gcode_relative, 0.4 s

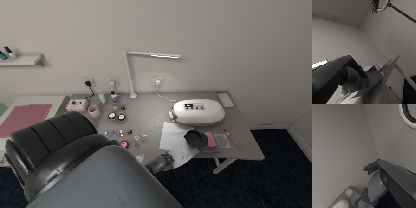R 592 -320 1332, 33 78 -53, 93 -36 5, 96, tips 17 -13 122, 29 106 124, 6 107 125, -18 107 121. L 357 165 781, 77 -19 -61, -60 13 -79, 0, tips 17 -38 124, 24 -52 125, 6 -50 125, -13 -47 121. Camera 107 53 1603, 47 45 -76, 69 -73 0

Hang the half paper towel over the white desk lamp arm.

T2 G91 G1 X2.1 Y0.6 Z2.8
T2 M100 (thumb) 1.0 -5.6 -2.3
T2 M100 (index) -0.1 3.1 -1.6
T2 M100 (middle) 0.0 1.4 -0.7
